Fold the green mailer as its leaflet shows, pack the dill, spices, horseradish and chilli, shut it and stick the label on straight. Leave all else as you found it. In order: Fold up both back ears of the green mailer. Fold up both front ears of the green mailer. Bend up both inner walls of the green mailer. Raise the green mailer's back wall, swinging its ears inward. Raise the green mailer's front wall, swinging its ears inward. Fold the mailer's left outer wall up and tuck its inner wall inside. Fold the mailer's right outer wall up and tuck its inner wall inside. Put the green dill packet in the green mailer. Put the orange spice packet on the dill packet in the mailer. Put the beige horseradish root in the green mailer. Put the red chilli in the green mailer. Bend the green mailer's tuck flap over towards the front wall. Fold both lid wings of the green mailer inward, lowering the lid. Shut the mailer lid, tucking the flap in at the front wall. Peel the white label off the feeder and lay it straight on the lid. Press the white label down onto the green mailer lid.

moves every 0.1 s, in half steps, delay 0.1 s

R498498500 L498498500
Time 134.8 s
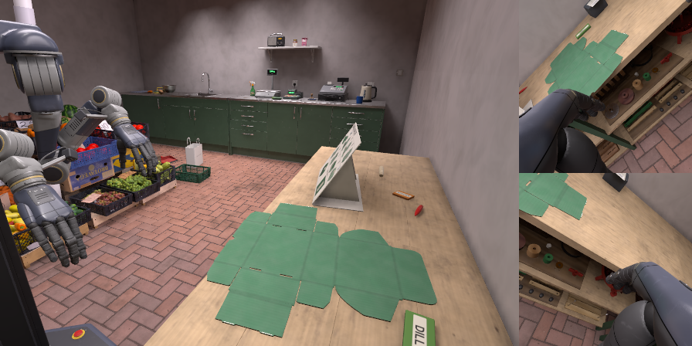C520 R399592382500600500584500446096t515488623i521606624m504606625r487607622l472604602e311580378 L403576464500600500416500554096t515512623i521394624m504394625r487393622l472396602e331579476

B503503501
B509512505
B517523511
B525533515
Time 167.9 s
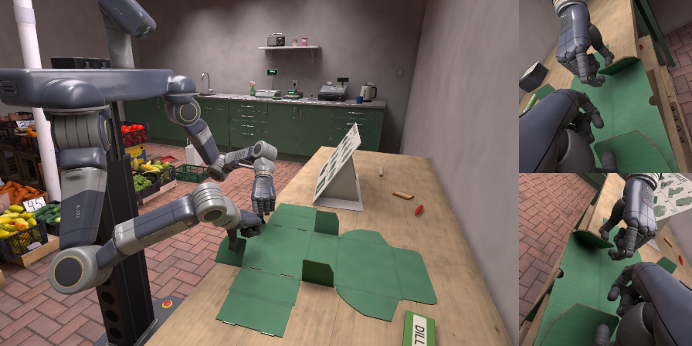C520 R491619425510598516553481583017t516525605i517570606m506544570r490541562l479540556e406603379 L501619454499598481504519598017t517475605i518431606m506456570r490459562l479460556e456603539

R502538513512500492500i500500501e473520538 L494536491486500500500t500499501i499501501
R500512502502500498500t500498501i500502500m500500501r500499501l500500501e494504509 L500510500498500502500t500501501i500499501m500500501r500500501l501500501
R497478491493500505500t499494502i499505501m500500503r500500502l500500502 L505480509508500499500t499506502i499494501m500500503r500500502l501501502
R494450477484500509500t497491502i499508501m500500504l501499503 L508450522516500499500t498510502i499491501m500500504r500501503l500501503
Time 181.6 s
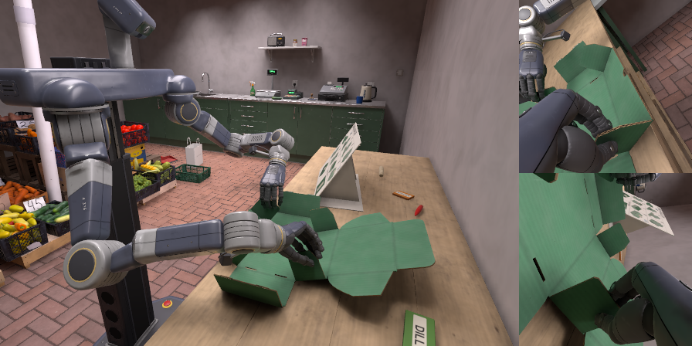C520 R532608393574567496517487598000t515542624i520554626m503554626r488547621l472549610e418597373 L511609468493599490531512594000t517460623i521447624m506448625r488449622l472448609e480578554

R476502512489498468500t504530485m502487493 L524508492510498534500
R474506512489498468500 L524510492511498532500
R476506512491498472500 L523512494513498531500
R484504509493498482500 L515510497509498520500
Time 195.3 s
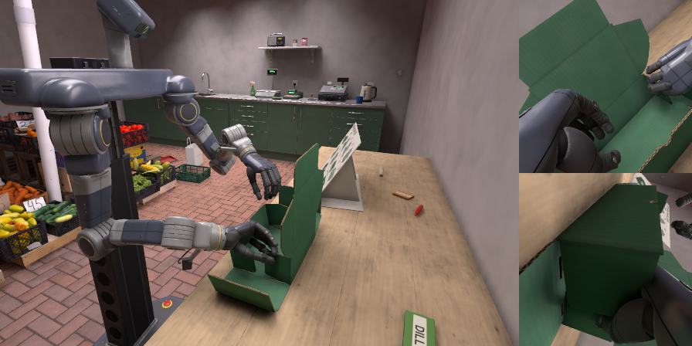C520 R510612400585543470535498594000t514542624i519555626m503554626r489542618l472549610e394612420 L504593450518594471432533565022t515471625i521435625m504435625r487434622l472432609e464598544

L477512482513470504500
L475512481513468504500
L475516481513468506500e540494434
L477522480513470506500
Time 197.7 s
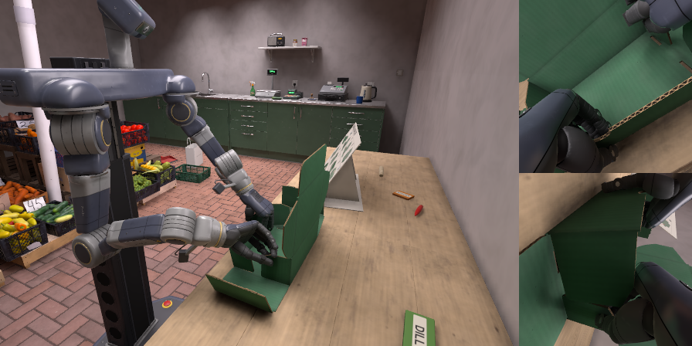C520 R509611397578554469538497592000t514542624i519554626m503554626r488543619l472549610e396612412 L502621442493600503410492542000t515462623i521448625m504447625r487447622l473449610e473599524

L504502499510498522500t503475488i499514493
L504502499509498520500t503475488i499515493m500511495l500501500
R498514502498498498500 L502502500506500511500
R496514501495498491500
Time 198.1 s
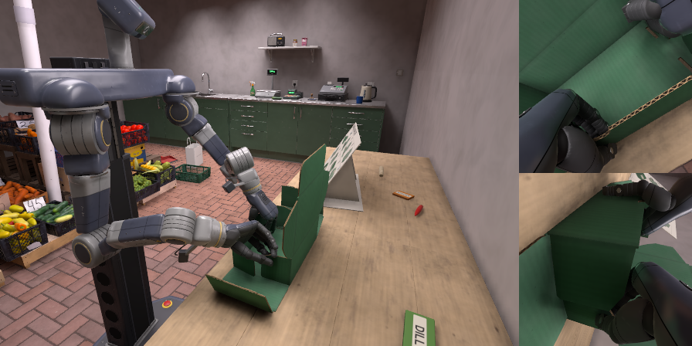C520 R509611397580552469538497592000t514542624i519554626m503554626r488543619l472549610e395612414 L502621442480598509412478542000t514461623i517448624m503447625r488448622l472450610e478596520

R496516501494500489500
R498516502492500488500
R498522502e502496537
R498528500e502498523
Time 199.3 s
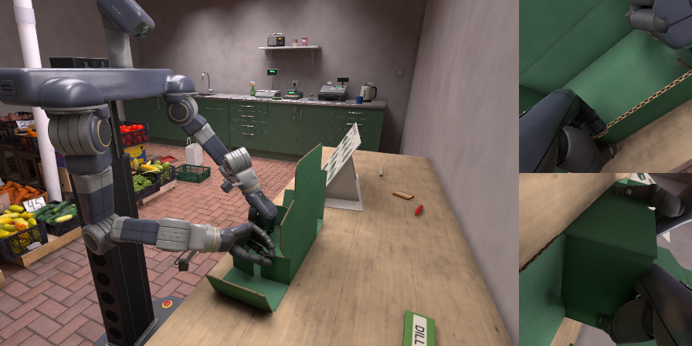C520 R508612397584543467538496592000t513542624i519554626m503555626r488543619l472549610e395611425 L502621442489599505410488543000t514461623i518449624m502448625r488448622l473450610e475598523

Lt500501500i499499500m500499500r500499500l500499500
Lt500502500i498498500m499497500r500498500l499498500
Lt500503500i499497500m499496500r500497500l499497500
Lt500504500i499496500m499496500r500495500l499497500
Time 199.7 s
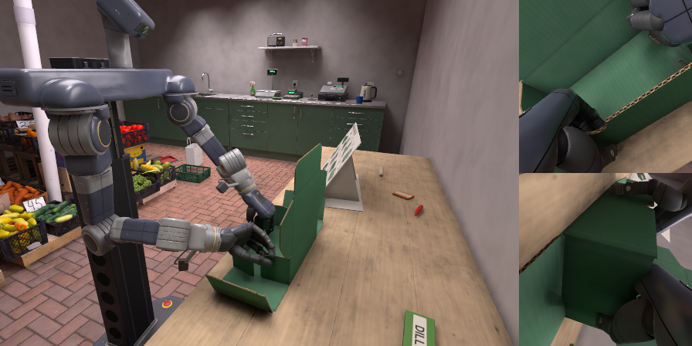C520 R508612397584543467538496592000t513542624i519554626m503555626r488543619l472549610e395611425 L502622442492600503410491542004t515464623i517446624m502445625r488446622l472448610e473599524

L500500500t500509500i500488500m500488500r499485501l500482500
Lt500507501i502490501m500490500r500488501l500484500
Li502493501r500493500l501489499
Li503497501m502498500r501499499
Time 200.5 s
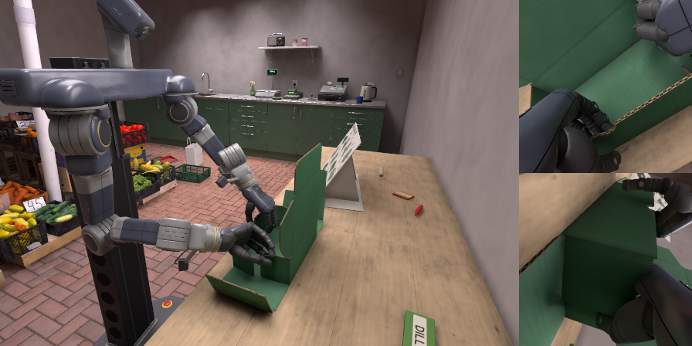C520 R508612398584543467538496592000t513542624i519554626m503555626r488543619l472549610e395611425 L502615443492600503410491542024t515473624i521434626m504433625r487433622l473431609e475597523

L502404498t500504500i500496500m500496500r500496500l500496500e556450469
L507418505498504498500t500513500i500487500m500488500r500488500l500487500
L514438515494508497500m500488500r500488500
L525460529491516494500
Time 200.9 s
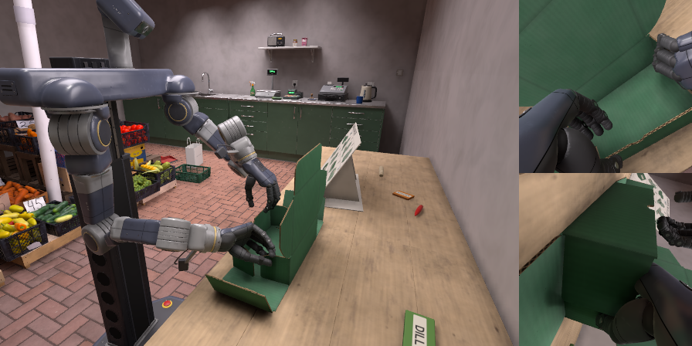C520 R508612397584543467538496592000t513542624i519554626m503555626r488543619l472549610e395611425 L504594444494600501411494545045t515483624i521423626m504423625r487423622l473420609e487588518

L537480541488524490500
L544492548484528489500
L544498550482528489500
L544498548484528487500e444528565
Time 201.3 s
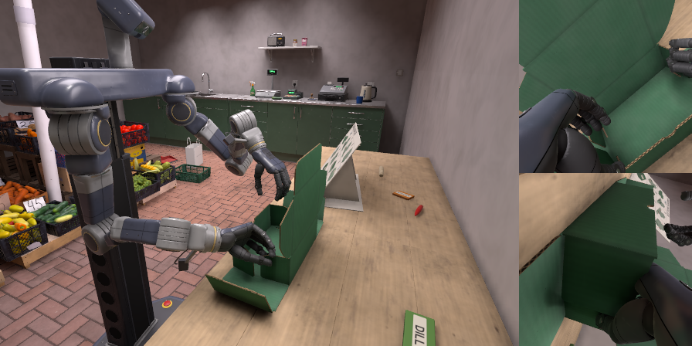C520 R508612398584543467538496592000t513542624i519554626m503555626r488543619l472549610e394611425 L511591453500600492420505560050t515486624i521421626m504421625r487420622l473418609e482591529

L544498548484528487500e446520553
L546500549484528489500e448520544
L546500549484526489500e454516532
L544500548484526489500e465510526
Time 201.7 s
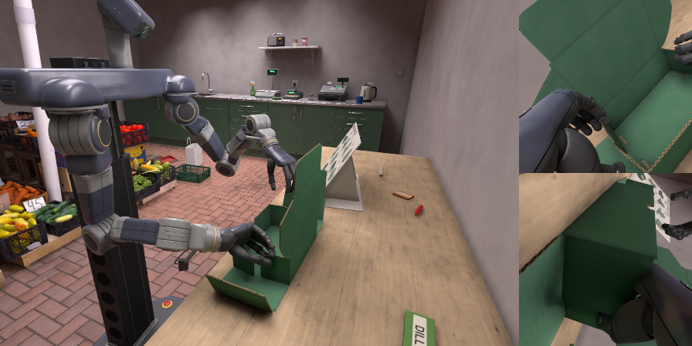C520 R508612398584543467538496592000t513542624i519554626m503555626r488543619l472549610e395611425 L521591464506597478435520573050t515486624i521421626m504421625r487420622l473418609e469596541

L544500548484528487500
L547500547484528487500
L547500547484528489500
L546498549482528489500
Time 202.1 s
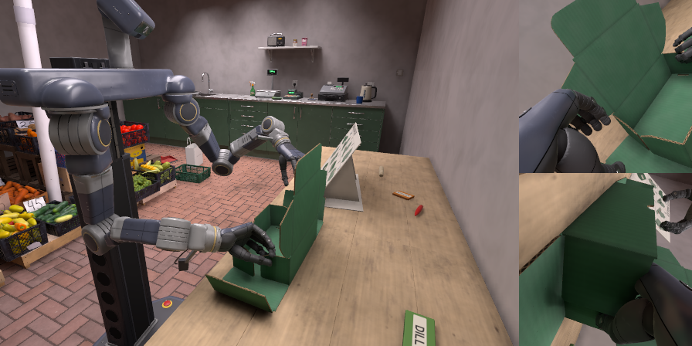C520 R508612398584543467538496592000t513542624i519554626m503555626r488543619l472549610e395611425 L531590474509593464454536581050t515486624i521421626m504421625r487420622l473418609e464597546

L544498548482528487500
L545500547484528487500
L545500545484528487500
L547500547484528487500
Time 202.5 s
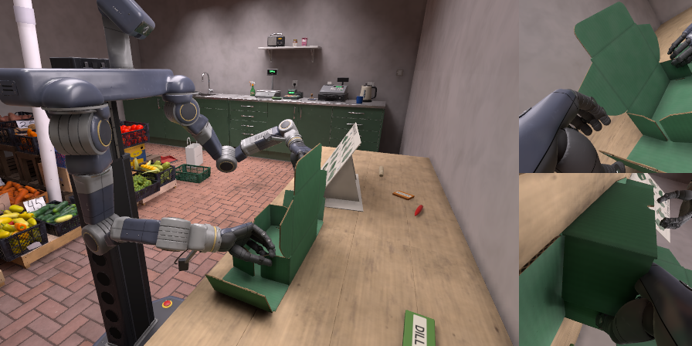C520 R508612398584543467538496592000t513542624i519554626m503555626r488543619l472549610e395611425 L542589487508585448479552583050t515486624i521421626m504421625r487420622l473418609e469592548

L543500544486526489500
L526500525491516492500
hold
L501500496
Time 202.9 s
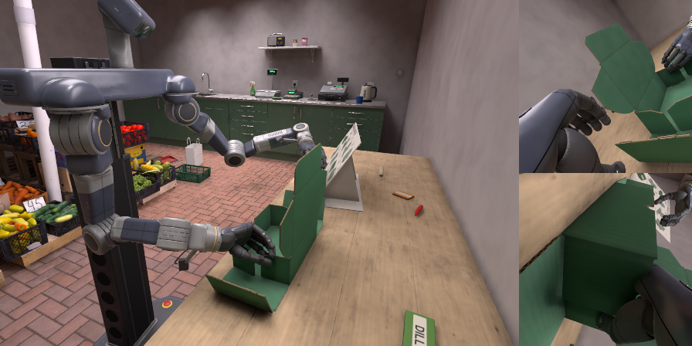C520 R508612398584543467538496592000t513542624i519554626m503555626r488543619l472549610e394611425 L548589493506581441492559580050t515486624i521421626m504421625r487420622l473418609e475587549

hold
hold
hold
L500502498
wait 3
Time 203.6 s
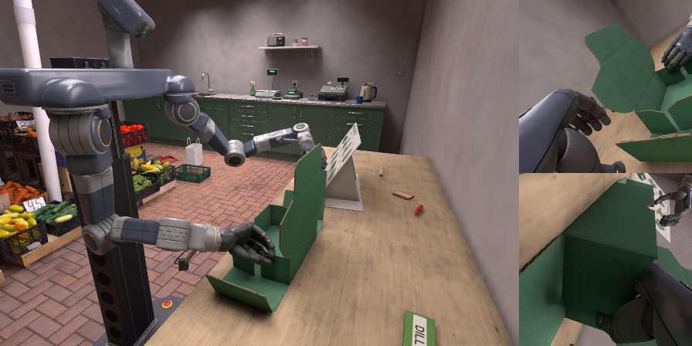C520 R508612398584543467538496592000t513542624i519554626m503555626r488543619l472549610e395611425 L548589493506581442492559581050t515486624i521421626m504421625r487420622l473418609e475587549

L500538500494496499500t500502500i500497500m500498500r500498500l500497500e484516497
L501576504488492500500e470532489
R503530496 L501588506486492500500t500502500m500498500r500498500e467536482
L499586504486492498500e471530481
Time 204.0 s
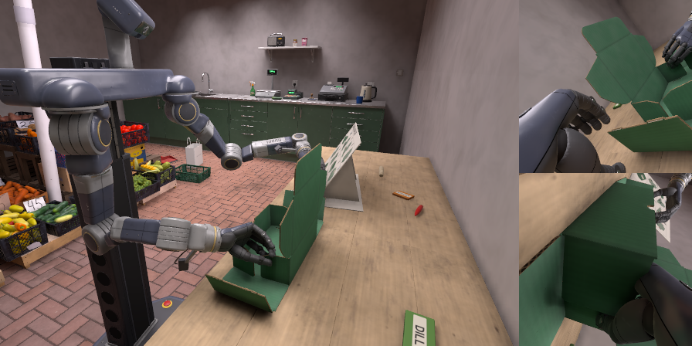C520 R508612398584543467538496592000t513542624i519554626m503555626r488543619l472549610e395611425 L549602494509576436489565576054t515487624i521418626m504419625r487418622l473415609e470593546

R503532496 L498582500486490498500
L495572491488492498500
L487544471490496498500
L478518451490498498500
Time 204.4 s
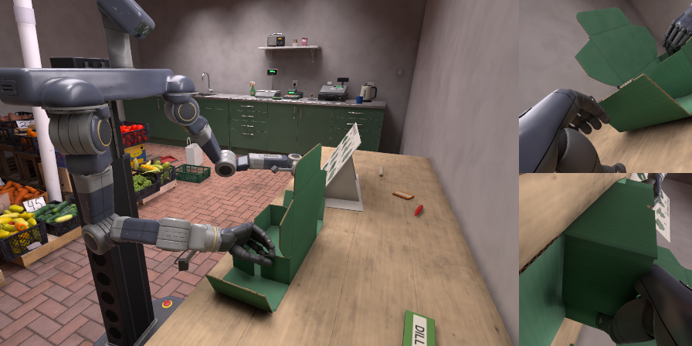C520 R508612398584543467538496592000t513542624i519554626m503555626r488543619l472549610e395611425 L547617491514569429486572568055t515488624i521418626m504418625r487418622l473415609e465598541

L474506443488498498500
L471504444486496498500
L470504450486496498500
L470502454488498498500i501500500
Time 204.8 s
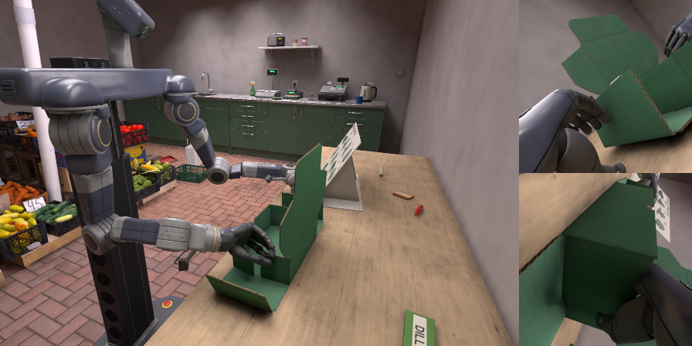C520 R508612398584543467538496592000t513542624i519554626m503555626r488543619l472549610e395611425 L541617480517562423486579560055t515488624i520418626m504418625r487418622l473415609e457604535

L471500456492500499500
L478496462494502499500e483508491
L485486469490510498500e506498501
L488476474488520498500t500502500i501498499m500498500r500498500l500499500
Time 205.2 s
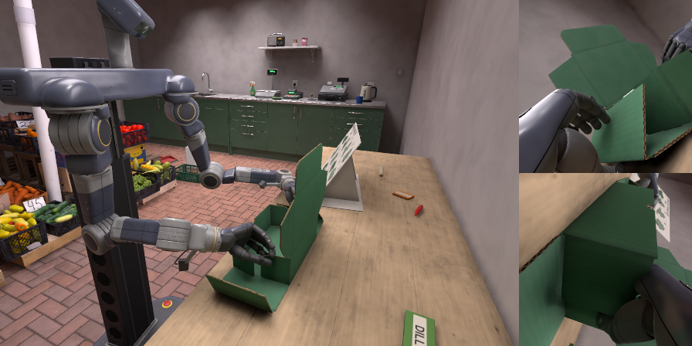C520 R508612397584543467538496592000t513542624i519554626m503555626r488543619l472549610e395611425 L536615472516556419489583555055t515488624i521418626m504418625r487418622l473415609e454606532

L491470470492526499500
L493468468496530499500
L494470466500534500500i500499500
L492472464504536501500
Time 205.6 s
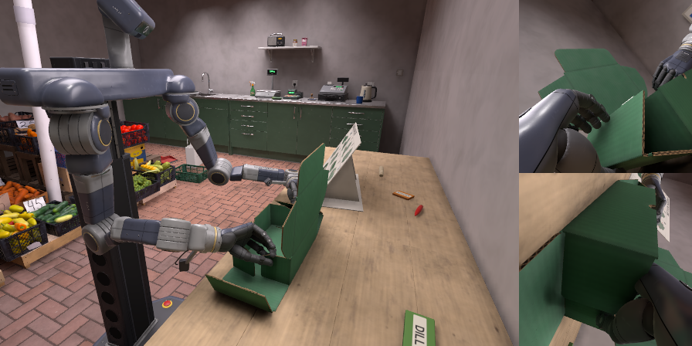C520 R509612397584542466539496592000t513543623i519554626m503555626r488543619l472549610e395611425 L534609467500552415500585552061t514492624i522416625m504417625r487416622l473414609e461603533

L491474462508530499500t501497501i500500501
L491480462515524497500
L489488461519522495500t500496501
L486494463521520496500t500494500i499503500m500501500r500505500l500505500
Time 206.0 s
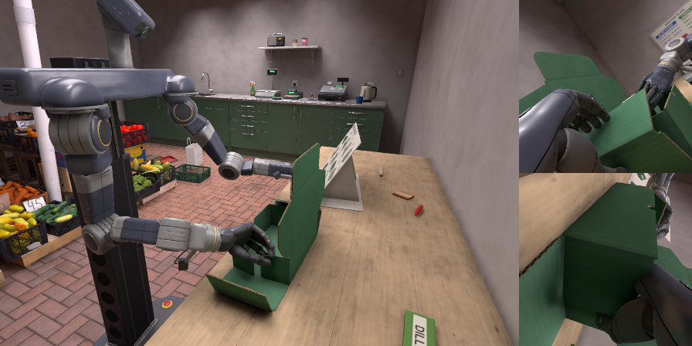C520 R508612398584544467539496592000t513542624i519554626m503555626r488543619l472549610e394611425 L531604459481561423515579559061t516492625i522415626m504416625r487416622l473414609e475595532

L486502465521518494500t500491500i499504500m500502500
L486508467519518493500e529478497
L490508476513510496500
hold
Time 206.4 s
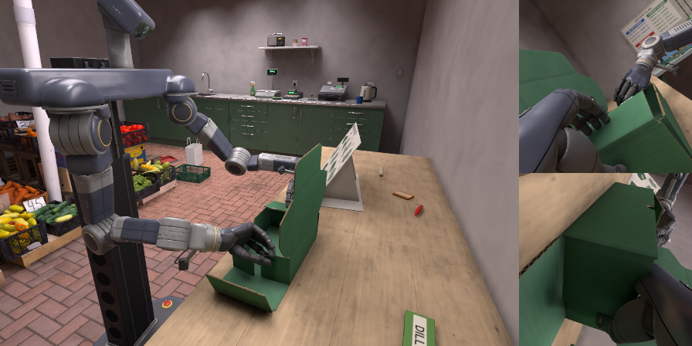C520 R508612398584543467539496592000t513542624i519554626m503555626r488543619l472549610e395611425 L528605454476572435525570567056t516489625i521419626m504418625r487421622l473419609e481591532

L497504491500500500500
hold
L498506489500500498500t500496500
L494506487504496491500t500499500
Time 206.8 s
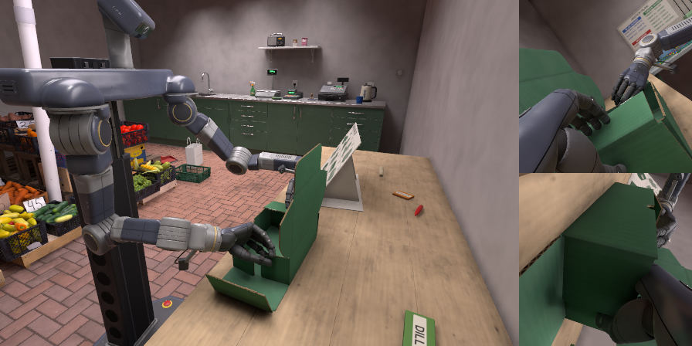C520 R508612398584543467539496592000t513542624i519554626m503555626r488543619l472549610e395611425 L528605454476572435526569568056t516489625i521419626m504418625r487421622l473419609e481590532

L493508484509494481500t500501500i500499500m500499500r500499500l500499500
L491512484512492476500i500498500m500498500r500498500l500498500
L493512484512492476500t500498500i500499500m500499500r500499500l500499500
L494512487510490475500t499498500i500501500r500499500l500499500
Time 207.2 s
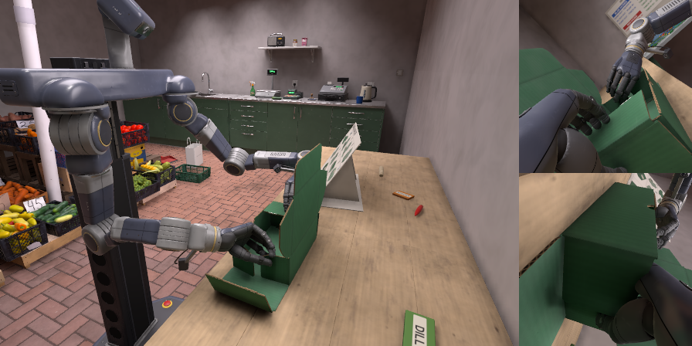C520 R508612398584543467539496592000t513542624i519554626m503555626r488543619l472549610e395611425 L527606452492581442533557575061t516493625i521418625m504417625r487419622l473418609e478593534

L494514489509490473500t500492500i500504500m500503500r500504500l500503500
L494516491507490471500t500491500
L495516493507490471500
L495516493507492473500
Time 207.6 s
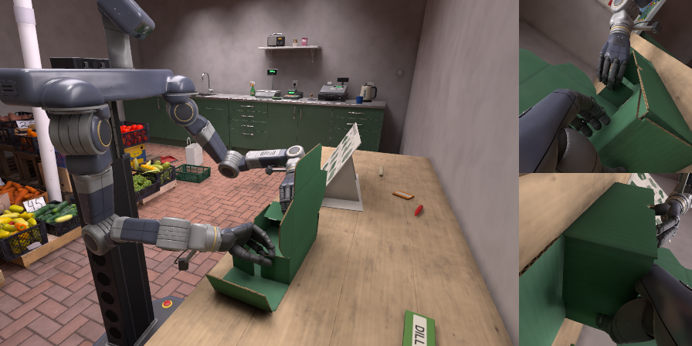C520 R508612398584543467539496592000t513542624i519554626m503555626r488543619l472549610e395611425 L527609452514584448538544582056t515491625i521421625m504420625r487423622l473421609e471597536

L497516493507492475500
L499516496507494473500
L499518496509494473500t501492500i500504500m500503500r500502500l500502500
L500518498510496477500i500505500r500503500l500504500e479508506
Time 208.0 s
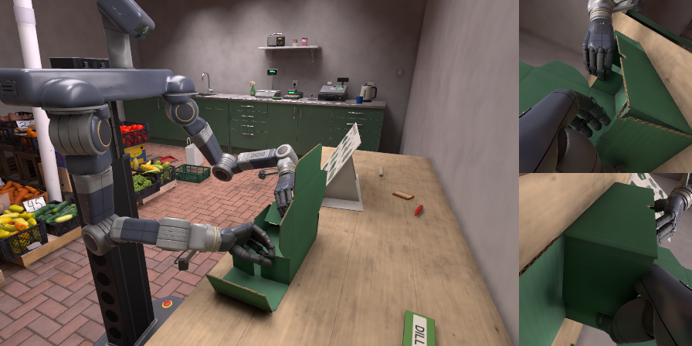C520 R508612398584543467539496592000t513542624i519554626m503555626r488543619l472549610e395611425 L527611452533583455541531586051t515487625i520422625m504420625r487424622l473421609e465600536

L500516498509498483500t501493499i500505499m500504499r500504500l500504500
L502516500509500485500t501492499i500506499m500504499r500504500l499505500
L502514500510500488500t501491499i500507499m500504500r500504500
L502516502510500490500t502492499i500508499m500504500r500503500l500503500
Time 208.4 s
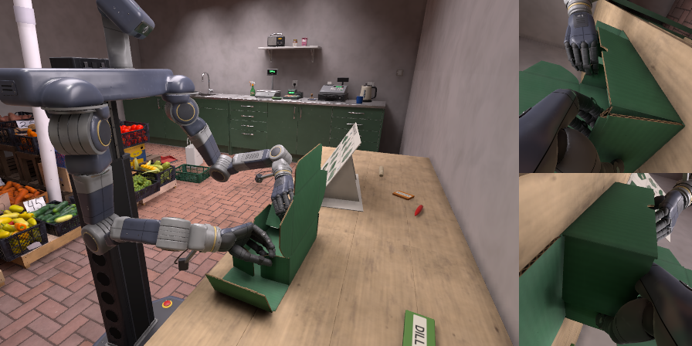C520 R508612398584543467539496592000t513542624i519554626m503555626r488543619l472549610e394611425 L527614453543581461544519588040t515481624i520426625m504426625r487429622l472427609e463601537

L504516503510500492500t502492499i500509499m500504500r500503500l500503500
L504516503509500494500t502491499i500509499m500504500r500503500l500504500
L503516505509500495500t501491499i500509499m500504500r500503500
L503516505509500495500t501491498i500509498m500504499r500504500l500504500
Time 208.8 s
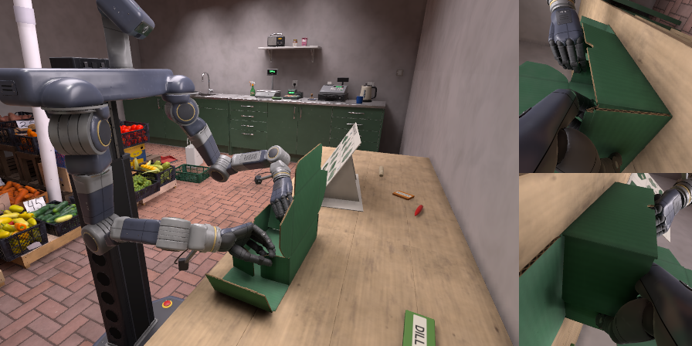C520 R508612398584543467539496592000t513542624i519554626m503555626r488543619l472549610e395611425 L528616454547581466545511589028t515474623i520431625m504431625r487433622l472431609e463601537

L503518507509498495500t502490498i501511498m500505499r500504500
L503520507509498497500t502490498i501512498m500504499l500503500
L503520507509500497500t503490498i501513497m500504499r500502500l500502500
L503516505t503490498i500513497m500505500r500503500l500503500
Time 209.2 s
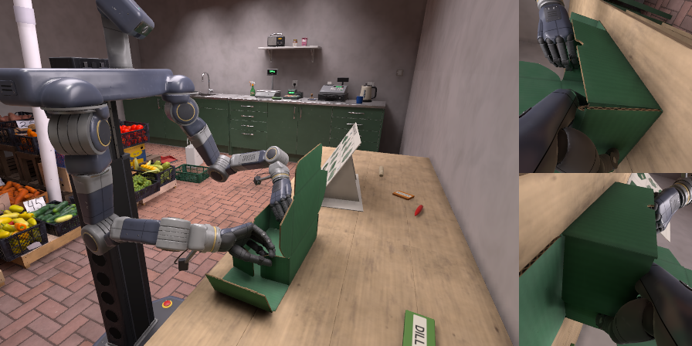C520 R508612398584543467539496592000t513542624i519554626m503555626r488543619l472549610e394611425 L528618455550581470545506589019t515468622i520434625m504435624r487436622l472434609e462601537

L504514503504500501500t503489497i500513496m500505499l500503500
L502512502t503488497i500514496m501505499r500503500l500503500
Lt503487496i500514496m501506498r500503500l500503500
Lt504486496i500515496r501504498
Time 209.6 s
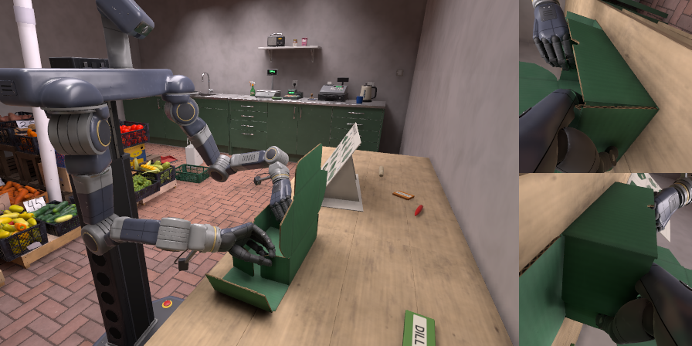C520 R508612398584543467539496592000t513542624i519554626m503555626r488543619l472549610e395611425 L528618455550581471545504589013t515466622i521438624m504438624r487439622l472438609e462601538

Lt504484495i500515496m500506499r501505498
Lt505483494i500515495m500506498l500501500
Lt505481493i499516494m500507498r500503499l500502500
Lt505480493i499517494m500507498r500503499
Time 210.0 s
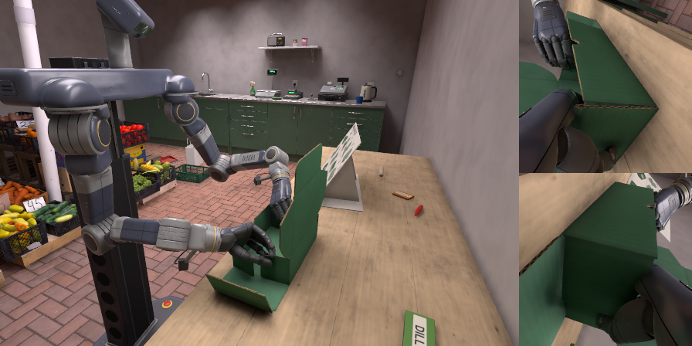C520 R508612398584543467539496592000t513542624i519554626m503555626r488543619l472549610e395611425 L528618455550581471545504589010t515465622i521440625m504440624r488441621l473440609e463601538

L500516500t505479492m500508497l500502500
L500524500t506478492i500518494m500508497r500504499l500502500
L500532500t507476491i500518493m501509497
L500538498t505475489i499515494m501507498
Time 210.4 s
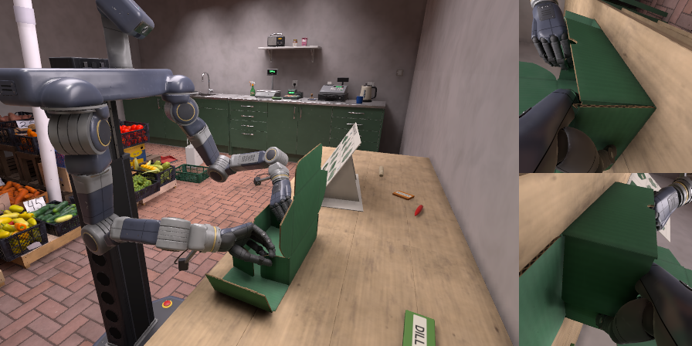C520 R508612398584543467539496592000t513542624i519554626m503555626r488543619l472549610e395611425 L528619456551581471544504589004t513463622i521444624m504443623r487442621l472442609e461602537

L500544498t505474488i499514494r501503499l500502500
L500552498
L501554496
L503554496
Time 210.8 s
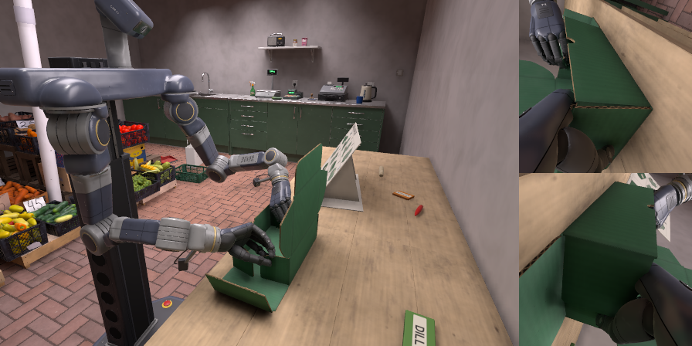C520 R508612397584543466539496592000t513542624i519554626m503555626r488543620l472549610e395611424 L528620456551582472543504590003t510462621i521445624m504443624r488443621l471442610e461602537

R507504497500500500500 L507504497500500500500
hold
hold
hold
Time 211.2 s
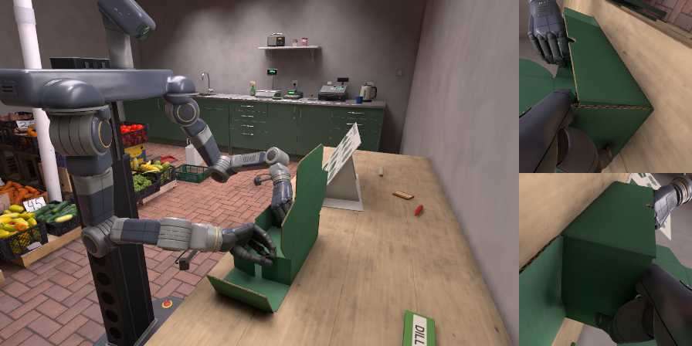C520 R509612397583544466539496592000t514542624i519554626m503555626r488543619l472549610e394611424 L529620455550582473543503590004t511462621i522444624m504443624r488442621l472442610e462602537

hold
hold
R500506500503500507500 L498516502
R500506500508500514500 L498526502498502500500
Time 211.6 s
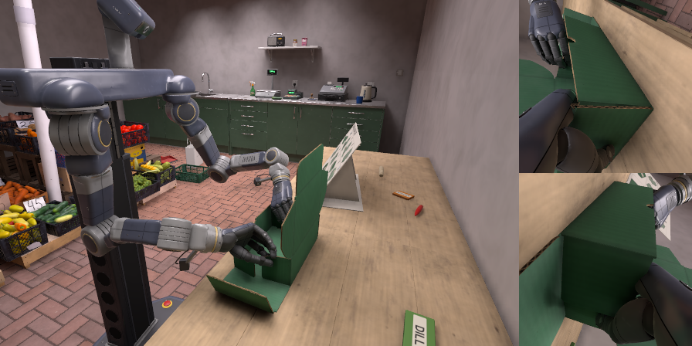C520 R509612397583545467539496592000t514542624i519554626m503555626r488543619l472549610e395611422 L529620456551582473543504590004t511462621i522444624m504443624r488442621l472442610e461602537

R500506500509498518500 L498534502
R500508500507500518500 L498542502498504500500
R502510500504500513500 L498550502
L497558504
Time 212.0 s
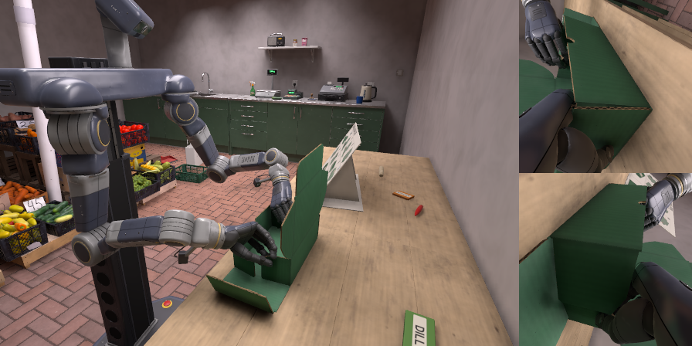C520 R509612397578554469540495592000t514542624i519554626m503555626r488542619l472549610e395612413 L529620455551582472543504590004t510462621i521445624m504443624r488442621l471442610e461602537

Rt505529485i500481492r499505503 L497558504
R504502501500500500500 L504504501500500500500
hold
hold
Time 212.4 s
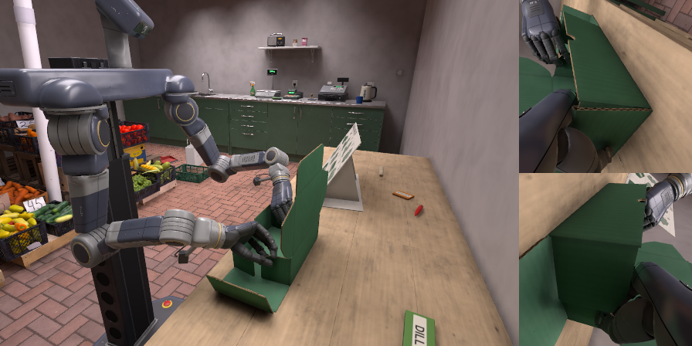C520 R509612397579553469540495592000t515542624i525553626m503554626r488543619l472549610e395612413 L529620455550583475542503591004t510462621i522444624m504443624r488442621l472442610e462602537

hold
hold
hold
Lt507477490i498513494
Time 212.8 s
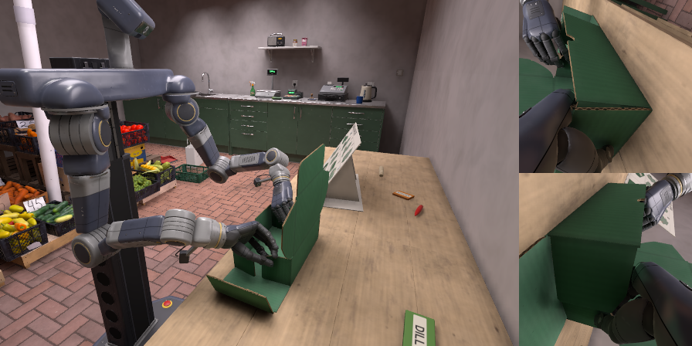C520 R509611397579553469540495592000t515542624i525553626m503554626r488543620l472549610e395612413 L529620455550582474542503591004t510462621i522444624m505443624r488442621l472442610e462602537

Lt506481493i499511496m500504498r500503499
Ri494481491r499503502 L502512502498502500500t506484494i499509496
L502518500t506486495m500503498r500502499
L502524500498502500500t505487496i499507497l500502499
L504530501496504499500t507488497m500502499l501502499
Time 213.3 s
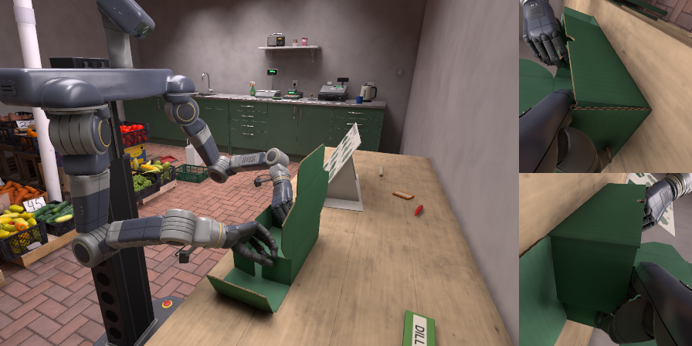C520 R509612397579553469540495592000t515542624i524553626m503554626r488543620l472549610e395612413 L529621455550582473543504590005t510463621i521444624m504443624r488442621l472442610e462602537

L504536501498506498500t507488497i500506498
L506540501r500501500
L506540503496504497500t506488496i500505498
Lm500501500
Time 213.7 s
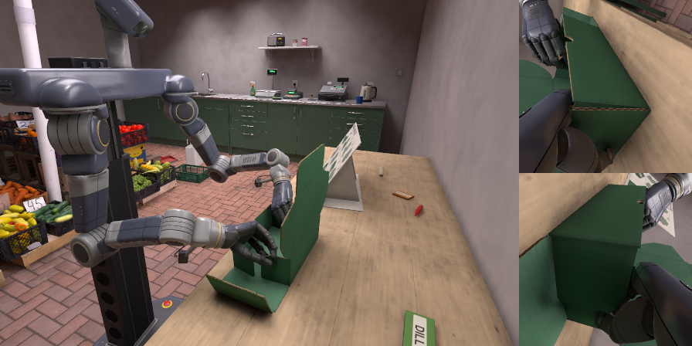C520 R509612397579553469539495592000t515542624i523553626m503554626r488543620l472549610e395612413 L529621455550582473544503590005t510464622i521445624m504443624r488443621l472443609e462601537

Ri496480490r500502501
Lt506488497i500504499
hold
Rt503529485i498481491 Lt506489497
